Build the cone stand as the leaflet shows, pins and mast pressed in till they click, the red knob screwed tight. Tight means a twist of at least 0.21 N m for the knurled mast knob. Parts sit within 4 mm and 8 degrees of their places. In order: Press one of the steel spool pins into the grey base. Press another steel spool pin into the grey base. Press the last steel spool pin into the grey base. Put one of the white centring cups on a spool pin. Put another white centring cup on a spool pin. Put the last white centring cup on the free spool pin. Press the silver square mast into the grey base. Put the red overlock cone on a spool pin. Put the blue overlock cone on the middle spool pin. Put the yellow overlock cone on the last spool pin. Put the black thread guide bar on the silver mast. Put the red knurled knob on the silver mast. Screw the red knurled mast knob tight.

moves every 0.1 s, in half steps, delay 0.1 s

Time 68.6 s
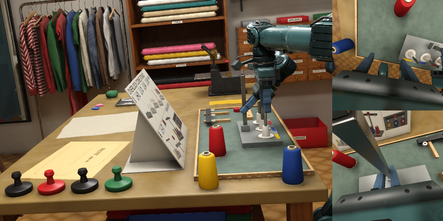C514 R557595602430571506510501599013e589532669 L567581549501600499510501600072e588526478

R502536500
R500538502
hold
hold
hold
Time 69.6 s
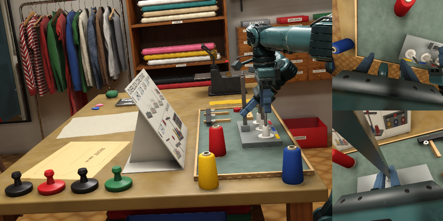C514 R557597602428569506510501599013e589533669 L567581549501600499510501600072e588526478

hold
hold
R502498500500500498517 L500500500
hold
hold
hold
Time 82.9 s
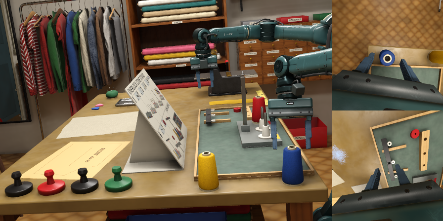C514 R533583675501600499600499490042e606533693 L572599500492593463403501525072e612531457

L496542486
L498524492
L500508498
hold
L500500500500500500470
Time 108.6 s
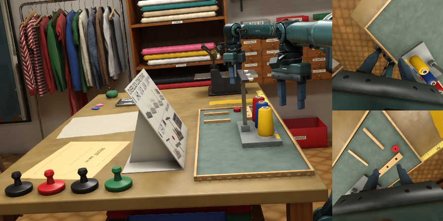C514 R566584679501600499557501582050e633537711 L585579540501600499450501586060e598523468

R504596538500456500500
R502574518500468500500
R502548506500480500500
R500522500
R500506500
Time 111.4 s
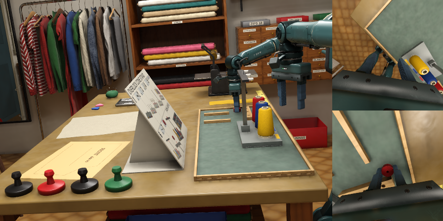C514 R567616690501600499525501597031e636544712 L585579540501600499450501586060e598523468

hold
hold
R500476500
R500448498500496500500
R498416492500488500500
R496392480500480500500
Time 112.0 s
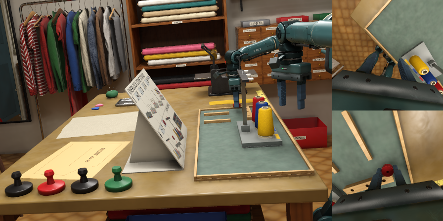C514 R567608689501600499523501597031e637543712 L585579540501600499450501586060e598523468

R494382464500478500500e486468498
R491384446500476500500e474466490
R489392428500476500500e458468484
R489404414500476498500e450466479
R485416402500476500500e436466469
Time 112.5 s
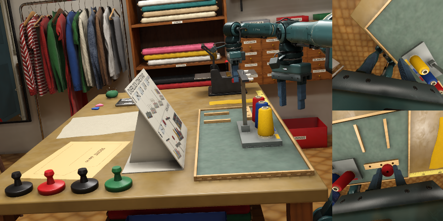C514 R565577675500600499500501600031e632535711 L585579540501600499450501586060e598523468

R485428392500476500500e432470463
R485440384498476500500e425470453
R483448380498476500500e425468445
R483456378500476500500e423466433
R483460376500476500500e429464427
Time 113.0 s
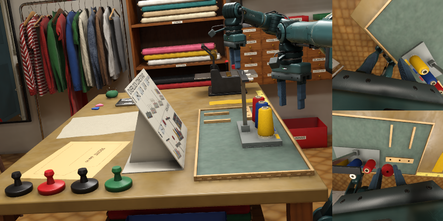C514 R562559644501600499477501597031e613526699 L585579540501600499450501586060e598523468

R483464374498476500500e437452419
R483468376498476502500e445454415
R483474378500476502500e449468411
R485486388500478500500e455482413
R489502420498484500500
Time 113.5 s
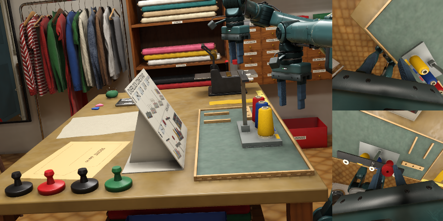C514 R558551610501600500456501590031e596515676 L585579540501600499450501586060e598523468

R493514454498490502500
R498512482
R498506496500498500500
hold
R500500500
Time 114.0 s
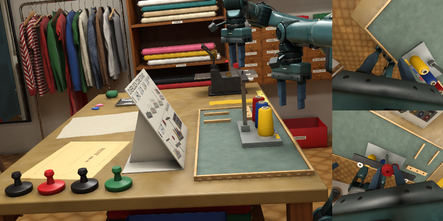C514 R557553601501600499449501586031e591515666 L585579540501600499450501586060e598523468

hold
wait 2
R512504502
R524506504
R524508504
R516510502
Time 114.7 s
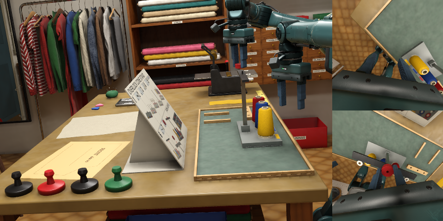C514 R559553602501600499449501586031e592515667 L585579540501600499450501586060e598523468

R506512500
R498510500
R496508500
R496506498
R498508498
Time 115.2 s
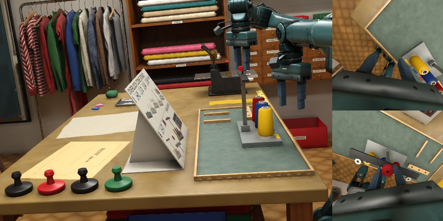C514 R561556602501600499450501586031e592516669 L585579540501600499450501586060e598523468

R500508500
hold
R500502500
hold
hold
R500504500500516500500
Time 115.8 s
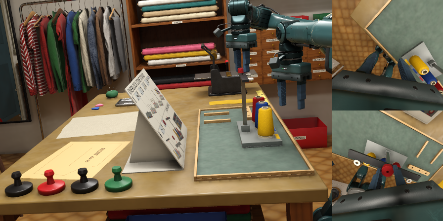C514 R561558602501600499450501586031e592517669 L585579540501600499450501586060e598523468

R500508500500532500500
R500506500500548500500
R500502500500564500500
R500502500500584500500e508480502
R500502500500600502500
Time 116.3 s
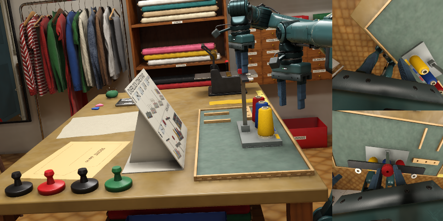C514 R560558602501600499482501598031e592516669 L585579540501600499450501586060e598523468

R500502500500606502500
R500502500500604500500
R500502500500606500500
R500502500500606500500e508480498
R500502500500606500500
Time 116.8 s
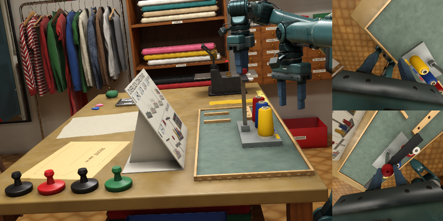C514 R561558602501600499571501570031e594512669 L585579540501600499450501586060e598523468

R500502500502606500500
R500502502502606500500
R500502502500606500500e510476496
R500502502500606500500
R500502502502606500500
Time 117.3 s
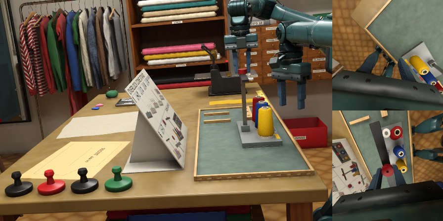C514 R561558602501600498598499478031e596506668 L585579540501600499450501586060e598523468

R500502502502606500500
R500502502500606500500e512474494
R500502502502606500500
R498502502502606500500
R498502504500604500500
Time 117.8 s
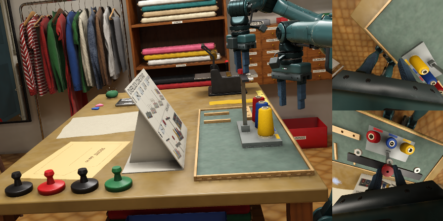C514 R561558601501600499534498406031e599499666 L585579540501600499450501586060e598523468

R500502504502606500500
R500502504502606500500e516468484
R500502504502606500500
R500500504502606500500
R498500504502606500500
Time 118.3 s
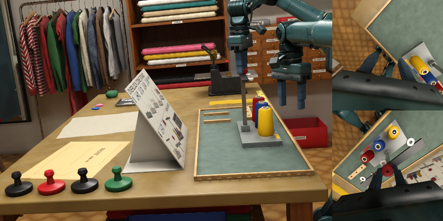C514 R561559601501600498440499420031e603492663 L585579540501600499450501586060e598523468

R500500504502606500500
R500500504502606500500
R498500504502606500500e520468472
R498500506502602500500
R500500506502590500500
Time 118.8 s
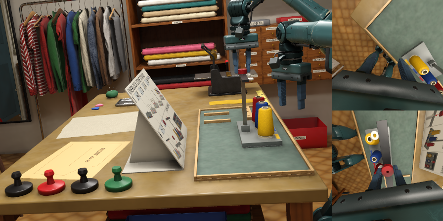C514 R561559601501600498400501507031e607485658 L585579540501600499450501586060e598523468

R498500506502572500500
R498498506502540500500
R498498506502514500500
hold
hold
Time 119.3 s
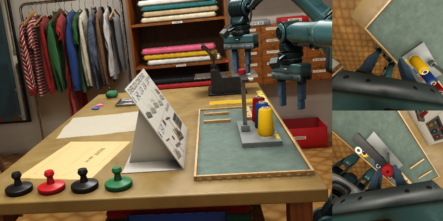C514 R561559601501600498418501557031e610481653 L585579540501600499450501586060e598523468

R500498502502470500511
R500498500502436500500
R500500498500412500500
R500500498500400500500
R500500498500394500500
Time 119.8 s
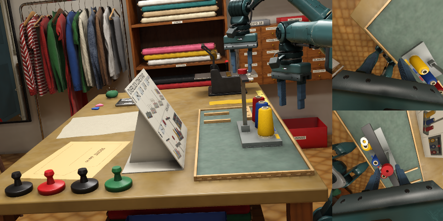C514 R561559601500600499402501520042e608484656 L585579541501600499450501586060e598523468

R500500498500392500500
R500502500502392500500
R500502500502392500500
R500500498500392498500e486524514
R500500498500392498500
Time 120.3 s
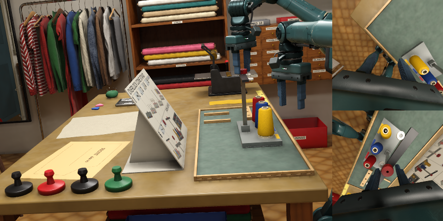C514 R561559601500600499431500428042e603492663 L585579540501600499450501586060e598523468

R500500500500392500500
R500502500500392500500
R500500500500392500500
R500500500500392500500
R502500498500392498500e490522506
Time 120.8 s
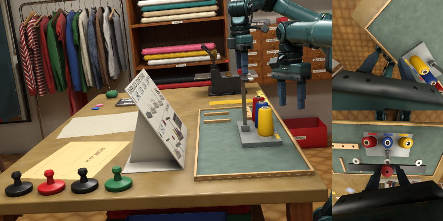C514 R561559601500600499526499403042e599499666 L585579540501600499450501586060e598523468

R502502498500392498500
R500500498500392500500
R500500500500392500500
R500500500500392500500e492518504
R500502500500392498500
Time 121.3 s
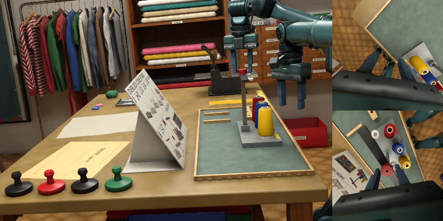C514 R561559601500600499596499471042e596506668 L585579540501600499450501586060e598523468

R500500500500392498500
R500500500500392500500
R500500500498394500500
R500500500500392500500e496514502
R500500498500392500500
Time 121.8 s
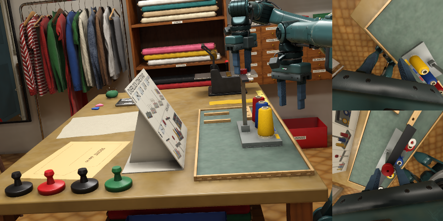C514 R561559601500600499574501567042e593512669 L585579540501600499450501586060e598523468

R500500498500394500500
R500502500500408498500
R500500500500432500484
R500500500500488500500
R500500500500544500500
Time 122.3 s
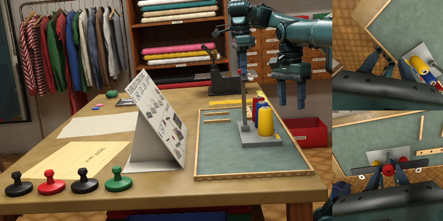C514 R561559601501600499496501600040e592516669 L585579540501600499450501586060e598523468

R502500496500582500500e506480498
R502500496500600500500
R502500496500606500500
R502500496500608500495
R502500496500610500500e508478498
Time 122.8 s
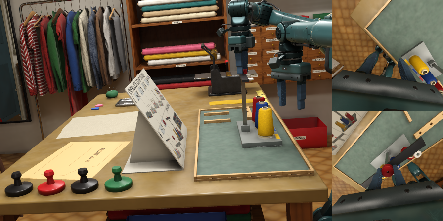C514 R560559602501600499562500578031e593512669 L585579541501600499450501586060e598523468

R502500496500610500500
R500500496500608500500
R500500496500608500500e510476496
R500500496500610502500
R500500498500610502500
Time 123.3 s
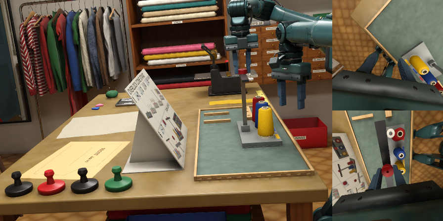C514 R561559602501600499599499489031e595507668 L585579541501600499450501586060e598523468

R500500498500608502500
R500500498500608502500e512474494
R500500498500608502500
R500500498500608502500
R500498498500608500500e514470488
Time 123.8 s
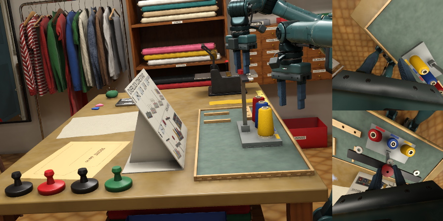C514 R561559601501600499543499410031e598501666 L585579540501600499450501586060e598523468

R500498498500608500500
R500498498500608502500
R500498500500608500500
R500498500500608500500
R500498500500606500500e518468480
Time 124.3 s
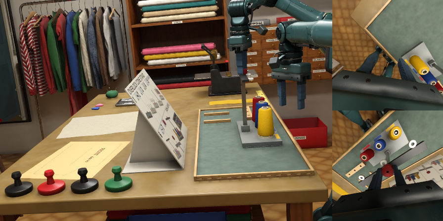C514 R561559601501600499445499416030e602494663 L585579540501600499450501586060e598523468

R500498500500606500500
R500498500500608500500
R500498500500608500500
R500498500500604500500
R500496500500590500500
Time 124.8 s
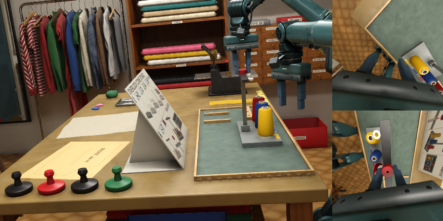C514 R561559601501600499400501502030e606486658 L585579540501600499450501586060e598523468

R500496502502574500500
R500496502500542500500
R500496500500514500500
hold
hold
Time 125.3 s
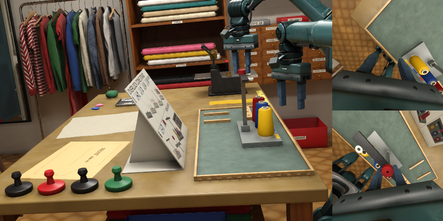C514 R561559601501600499415502553030e609482654 L585579540501600499450501586060e598523468

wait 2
R500496500500470502511
R500496500500438500500
R500498500500414500500
R500504500500400500500
R502504500502394498500
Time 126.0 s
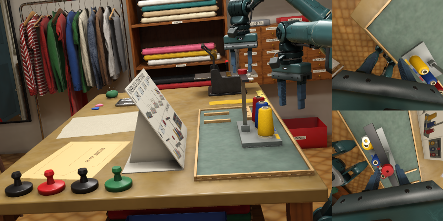C514 R561558601500600498401501516041e607485657 L585579540501600499450501586060e598523468

R502502500502392500500
R500500498500392500500e486524516
R500500500500392498500
R500502500500392500500
R500502500500392500500
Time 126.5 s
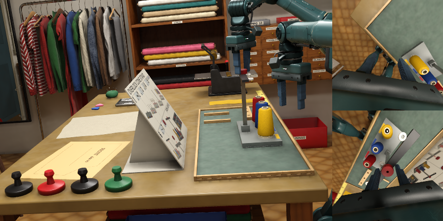C514 R561559601501600499434500424041e602492663 L585579540501600499450501586060e598523468

R500500500500392500500
R500500498500394498500
R500500498500392498500e488522508
R500500500500392500500
R500502500500392500500
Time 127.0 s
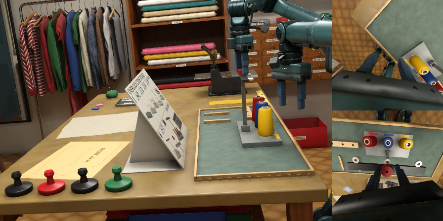C514 R561559601501600499530499405041e598500666 L585579540501600499450501586060e598523468

R502502498500392500500
R500500498500392500500
R500500500500392498500e494518504
R500500500500392498500
R500500500500392500500
